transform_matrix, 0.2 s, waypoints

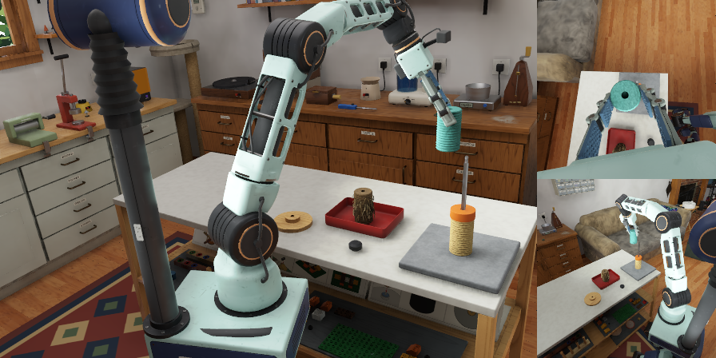R 461 -391 383, -3 -50 -87, -100 6 0, 54. Base. Camera -746 -307 726, 88 28 -38, 26 -96 -9
matrix: -0.052 -0.998 -0.028 0.461 -0.867 0.059 -0.496 -0.391 0.496 -0.002 -0.868 0.383; gripper: 0.054
base: 0.000 0.000 0.000

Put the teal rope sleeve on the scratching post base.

matrix: -0.053 -0.998 -0.030 0.438 -0.863 0.061 -0.501 -0.421 0.502 0.000 -0.865 0.391; gripper: 0.045
